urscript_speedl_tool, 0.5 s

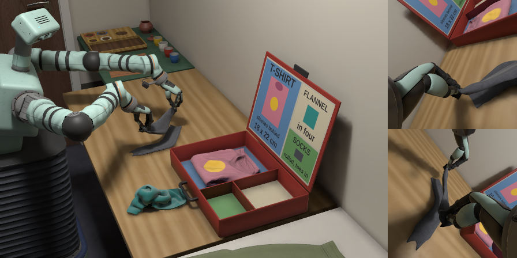R -213 992 1691, 0 100 0, 90 1 43, 0, tips 14 39 101, 18 47 105, 7 47 105. L -101 992 1851, 0 100 1, -99 0 17, 0, tips 9 -35 104, 18 -39 105, 3 -43 106. Base. Camera 1882, -1 51 86, 100 2 0

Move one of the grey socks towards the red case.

speedl(in_tool([-0.020, 0.011, 0.006, -0.10, -0.15, 0.00]), a=5) # right
rq_move(255) # right
set_thumb([0.000, 0.000, 0.000]) # right
set_index([0.000, 0.000, 0.000]) # right
set_middle([0.000, 0.000, 0.000]) # right
speedl(in_tool([0.009, -0.021, 0.006, 0.17, 0.08, 0.00]), a=5) # left
rq_move(255) # left
set_thumb([0.000, 0.000, 0.000]) # left
set_index([0.000, 0.000, 0.000]) # left
set_middle([0.000, 0.000, 0.000]) # left
set_base([0.000, 0.000, 0.000])
